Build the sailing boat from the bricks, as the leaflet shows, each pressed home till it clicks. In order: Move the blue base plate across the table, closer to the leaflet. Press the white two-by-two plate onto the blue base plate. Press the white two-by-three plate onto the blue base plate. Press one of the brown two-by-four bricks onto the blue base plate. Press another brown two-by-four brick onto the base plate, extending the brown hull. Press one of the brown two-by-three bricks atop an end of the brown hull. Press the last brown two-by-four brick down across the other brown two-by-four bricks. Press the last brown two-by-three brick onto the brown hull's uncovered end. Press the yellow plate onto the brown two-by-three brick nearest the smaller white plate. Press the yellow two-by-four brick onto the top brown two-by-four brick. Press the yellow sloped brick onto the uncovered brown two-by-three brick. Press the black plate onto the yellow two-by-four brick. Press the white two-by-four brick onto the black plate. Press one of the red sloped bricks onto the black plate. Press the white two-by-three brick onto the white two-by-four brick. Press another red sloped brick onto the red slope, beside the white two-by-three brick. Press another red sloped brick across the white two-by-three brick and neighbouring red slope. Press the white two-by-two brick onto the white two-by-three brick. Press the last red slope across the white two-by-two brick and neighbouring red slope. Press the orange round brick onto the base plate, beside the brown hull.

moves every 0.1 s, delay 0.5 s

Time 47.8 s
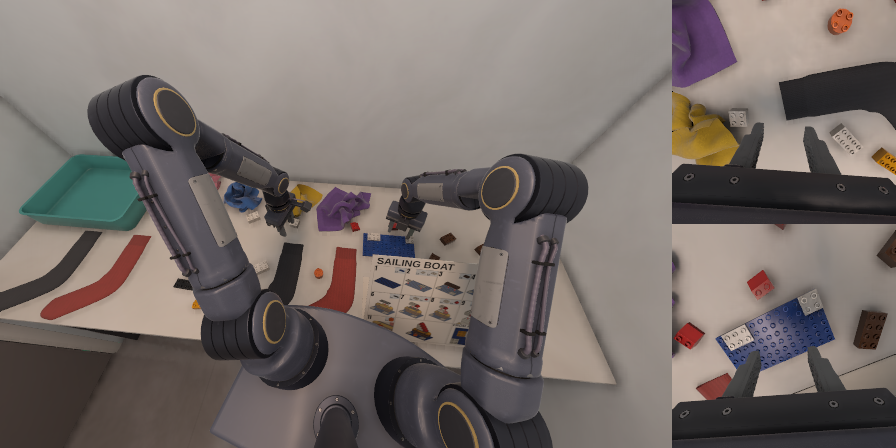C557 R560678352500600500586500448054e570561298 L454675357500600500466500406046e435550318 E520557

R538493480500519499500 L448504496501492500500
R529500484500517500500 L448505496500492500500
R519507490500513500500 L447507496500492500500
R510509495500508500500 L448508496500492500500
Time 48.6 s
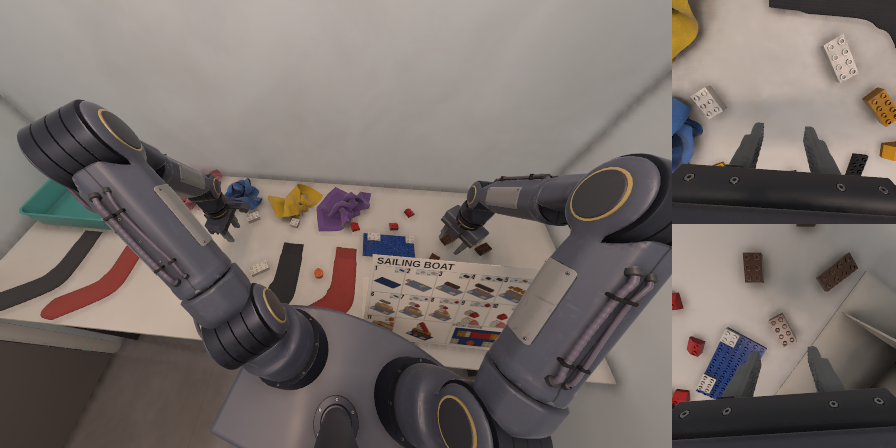C557 R591669336500600500546500411054e581552286 L408680354500600500490500400046e416556312 E520557

L460517497500493501500
L471517497501495501500
L482516498501496501500
L492512499
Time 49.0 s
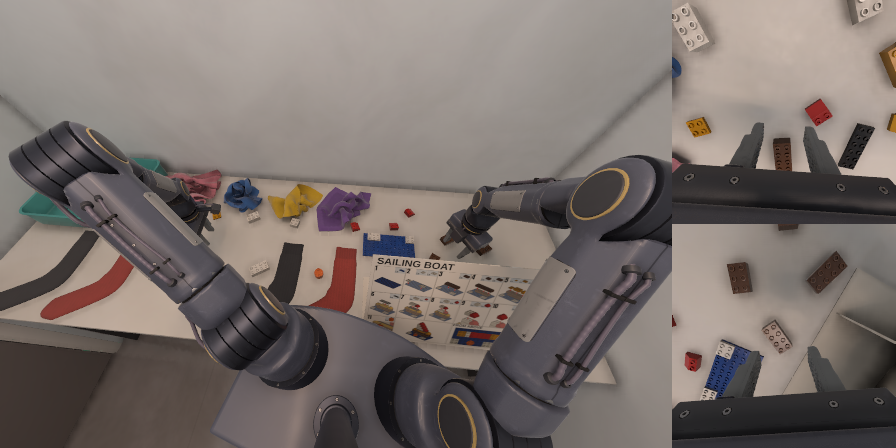C557 R593671336500600500542500409054e582553286 L385684353500600500503500400046e407564311 E520557

L498505499500499500500
L500500499
hold
hold
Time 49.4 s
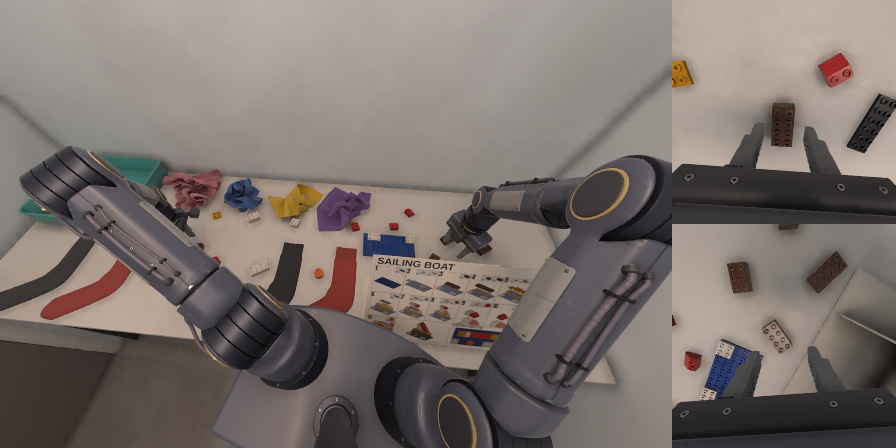C557 R593671336500600500542500409054e582553286 L370692352500600500513500401046e401574312 E520557

hold
hold
L502498499
hold
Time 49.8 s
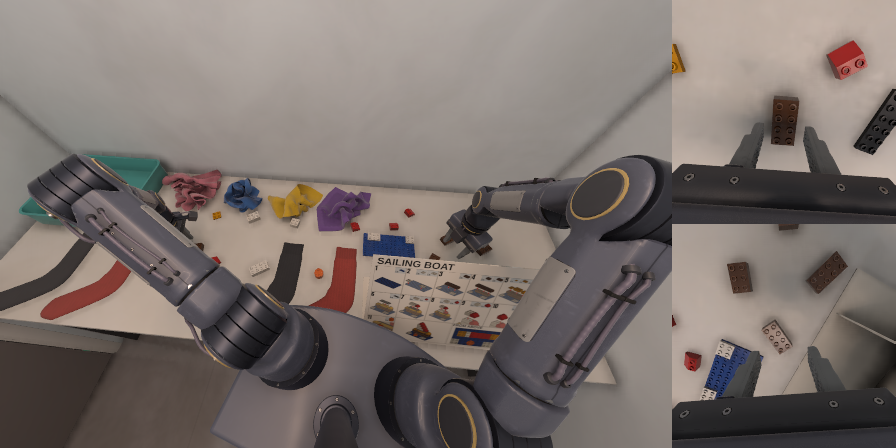C557 R593671336500600500542500409054e582553286 L368694352500600500514500401046e400575313 E520557

hold
L501499499
hold
L501500499
L501507499
L501515499
L500516499
L500513499
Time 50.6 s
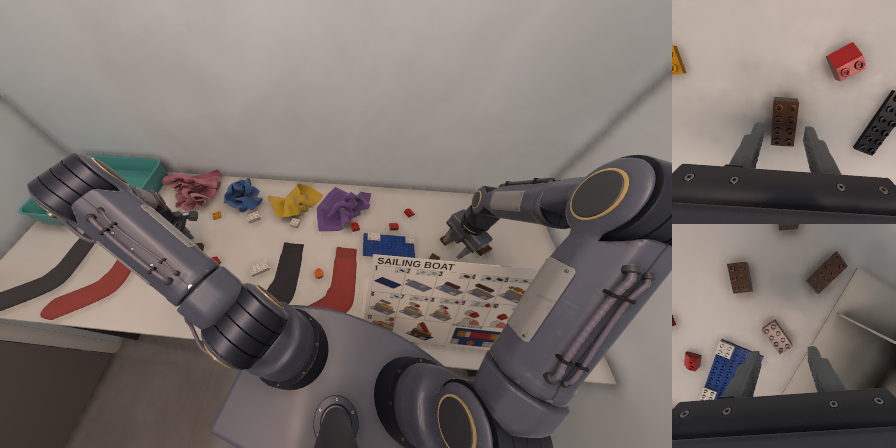C557 R593671336500600500542500409054e582553286 L369694352500600500514500401046e400575313 E520557

L501507498
hold
hold
hold
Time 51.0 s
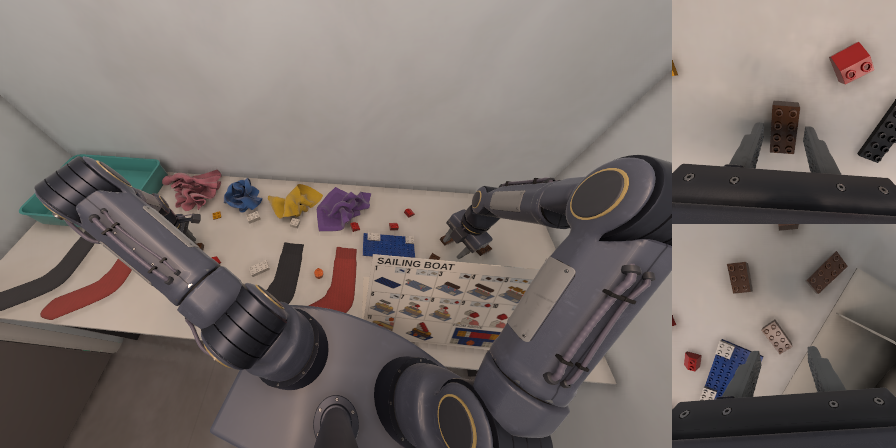C557 R593671336500600500542499409054e582553286 L369700352500600500514500401046e399579314 E520557

L501499499500500500460
L501499499500500500460
L500499499500500500460
L500499499500500500460
hold
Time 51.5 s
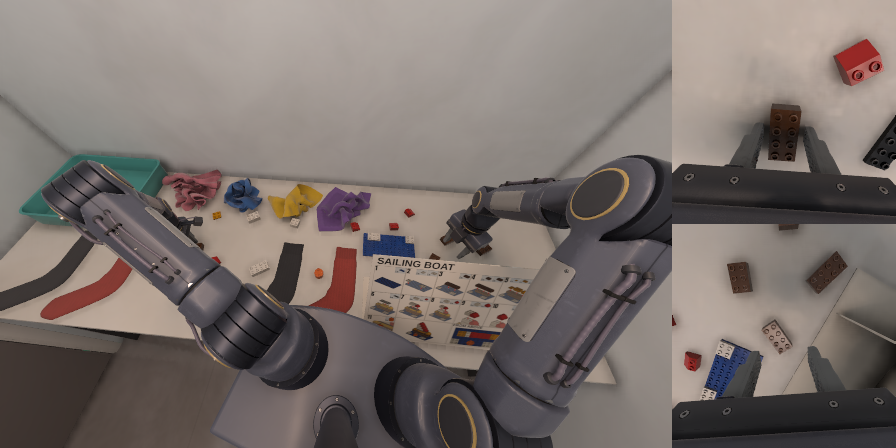C557 R593671336500600500542500409054e582553286 L369702352500600500514500401046e398580315 E520557

hold
hold
hold
L501498499
L501489499
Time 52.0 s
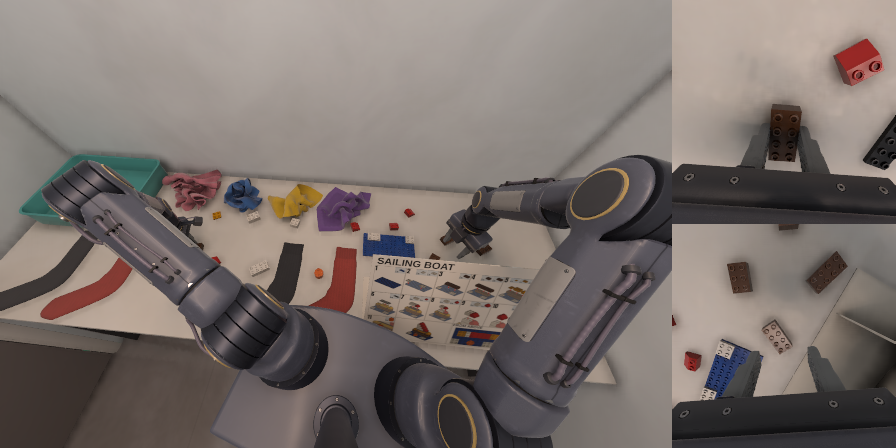C557 R593671336500600500542500409054e582553286 L369702352500600500514500401031e398580315 E520557

L502478499
L512473499
L525474499
L539479499500501500500
L549484499500502500500
L553488499500503500500
L554491499
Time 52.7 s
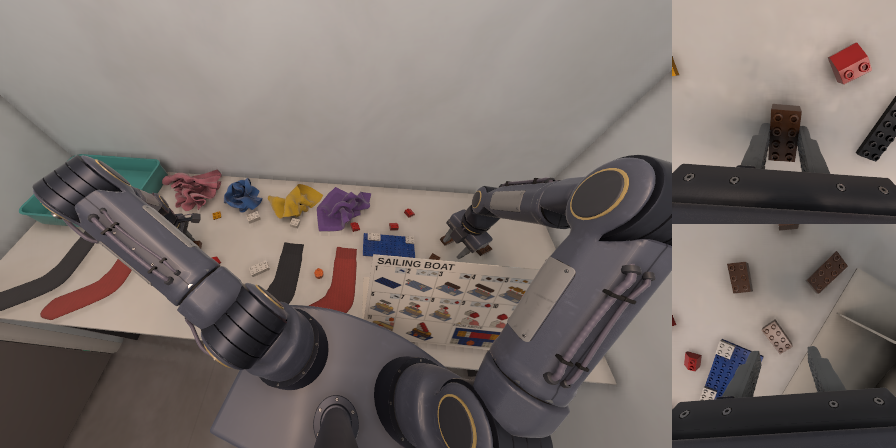C557 R593671336500600500542499409054e582553286 L371694352500600500514500401031e401574313 E520557

L555494499500502500500
L554495499500502500500
L555495499500502499500
L555495499500502499500
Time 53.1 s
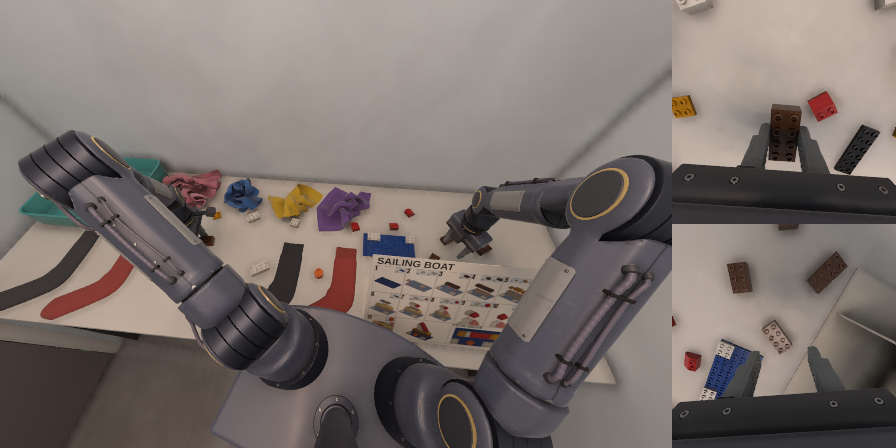C557 R593671336500600500542499409054e582553286 L390687352499600500511500401031e410563313 E520557

L555496499500503500500
L556497499500503500500
L555498499500502500500
L556498499500502500500
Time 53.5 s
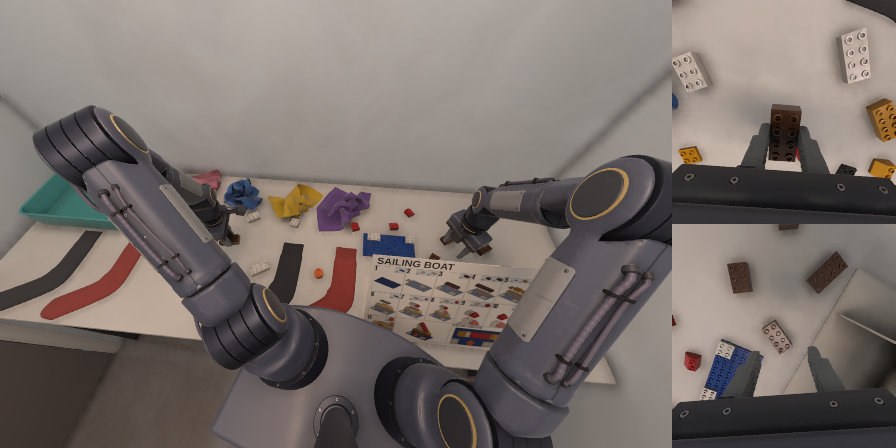C557 R593671336500600500542499409054e581553286 L415685352500600500509500400031e421556316 E520557

L555499499500502499500
L556500499500502499500
L554500499500502500500e542499510
L555500499500503500500
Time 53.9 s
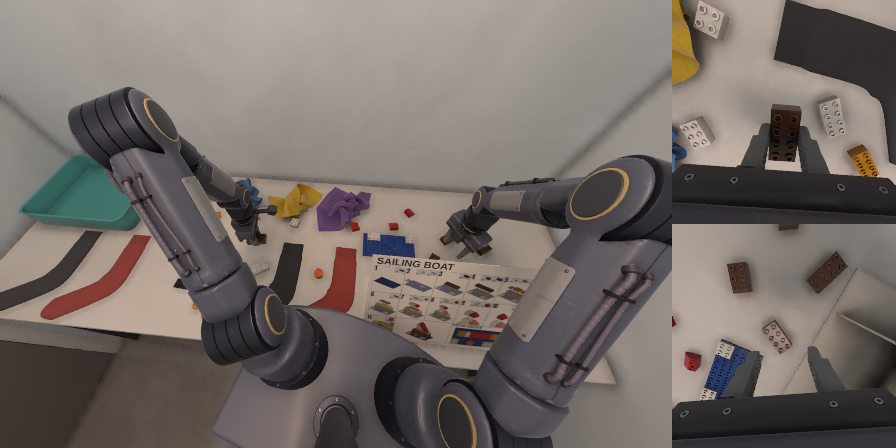C557 R593671336500600500542499409054e581553286 L439684352500600500505500400031e434553321 E520557

L556500499
R500499499 L555500499500502499500
L554501499500503499500
L555502499
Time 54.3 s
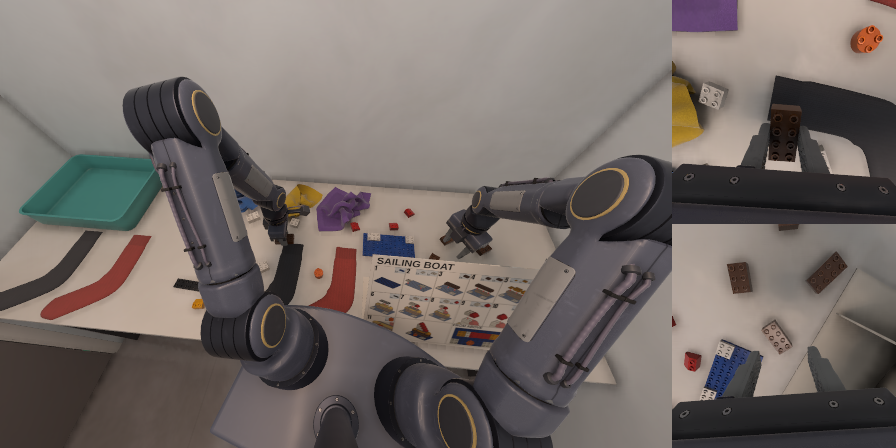C557 R593671336500600500542500409054e581553286 L463684352500600500502500400031e450552326 E520557

L556503499501502500500
L556504499500502500500
L555505500500503500500
L553505500
